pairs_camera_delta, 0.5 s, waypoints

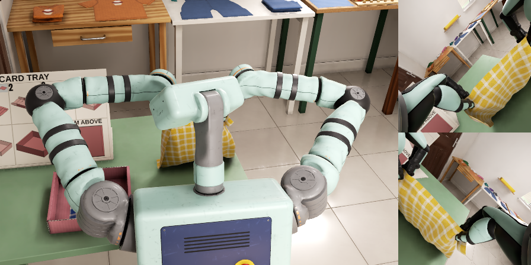R 73 -48 1419, -10 82 57, -22 -57 79, 0, tips 13 33 106, 19 40 105, 2 38 105. L -96 -36 1393, 4 81 59, 12 58 -80, 0, tips 14 -33 106, 18 -42 106, 3 -37 104. Base. Camera 972, 3 -82 -57

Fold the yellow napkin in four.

R: position x=+4 y=+29 z=-11 rotation rx=-3.2 ry=+0.3 rz=-0.5 thumb thumb_x=+1 thumb_y=+16 thumb_z=-6 index index_x=-2 index_y=-9 index_z=-3 middle middle_x=+2 middle_y=-5 middle_z=-3 | L: position x=+3 y=+29 z=-12 rotation rx=-3.2 ry=+0.1 rz=-0.5 thumb thumb_x=+0 thumb_y=-12 thumb_z=-5 index index_x=+0 index_y=+7 index_z=-2 middle middle_x=+0 middle_y=+1 middle_z=+0 | base forward=+0 left=+1 turn_left=+0.0
